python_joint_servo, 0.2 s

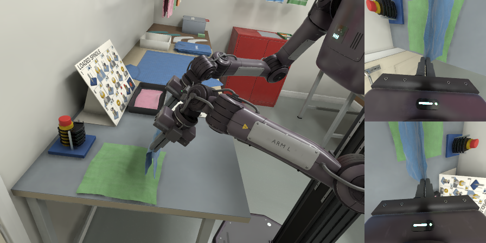R joints 16 18 -30 94 -18 -69 -39, 581 -113 178, 54 0 -84, 84 0 54, 2. L joints 17 17 -31 93 -17 -70 -40, 583 108 176, 53 0 -85, -85 0 -53, 2. Torso joints 900. Base. Camera 523 615 606, -1 -84 -55, -99 -7 12
right.servo_j([0.271, 0.308, -0.518, 1.647, -0.322, -1.213, -0.678])
right.gripper.move(0.002)
left.servo_j([0.290, 0.290, -0.543, 1.624, -0.291, -1.226, -0.692])
left.gripper.move(0.002)
torso.move(0.900)
base.move(0.000, 0.000, 0.000)

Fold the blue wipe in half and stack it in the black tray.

right.servo_j([0.272, 0.309, -0.521, 1.645, -0.321, -1.215, -0.678])
right.gripper.move(0.005)
left.servo_j([0.290, 0.292, -0.544, 1.624, -0.289, -1.226, -0.691])
left.gripper.move(0.000)
base.move(0.005, -0.036, 0.003)
